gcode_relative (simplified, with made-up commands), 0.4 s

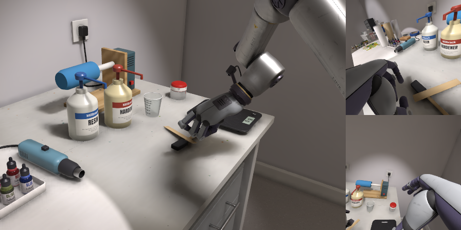R 517 -108 387, 32 41 -86, 95 -7 32, 106, tips 16 -12 136, 28 115 137, 5 116 138, -18 116 134. L 538 179 52, 33 3 -94, -8 -100 -6, 11, tips 17 -28 113, 25 -75 114, 5 -36 98, -11 -31 88. Camera -31 758 493, 69 -59 -43, -63 -78 6

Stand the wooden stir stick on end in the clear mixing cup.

T2 G91 G1 X3.2 Y-0.6 Z-3.4 A0.0 B0.0 C0.0 S11.8
